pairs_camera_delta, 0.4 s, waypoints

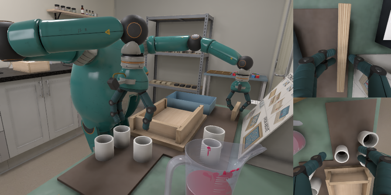R -41 64 506, -4 96 29, -86 -18 49, 71, tips 0 -45 145, 12 43 146, -12 43 146. L 477 55 967, -3 96 28, 83 18 -52, 28, tips 0 23 145, 12 -22 146, -12 -22 147. Base. Camera 1214, 3 -96 -28

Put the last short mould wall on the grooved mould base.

R: position x=+0 y=+0 z=+0 grip=+1 thumb thumb_x=+0 thumb_y=+0 thumb_z=+0 index index_x=+0 index_y=+0 index_z=+0 middle middle_x=+0 middle_y=+0 middle_z=+0 | L: position x=+0 y=+1 z=+0 rotation rx=+0.0 ry=+0.0 rz=-0.1 grip=-10 thumb thumb_x=+0 thumb_y=-5 thumb_z=+0 index index_x=+0 index_y=+5 index_z=+0 middle middle_x=+0 middle_y=+5 middle_z=+0
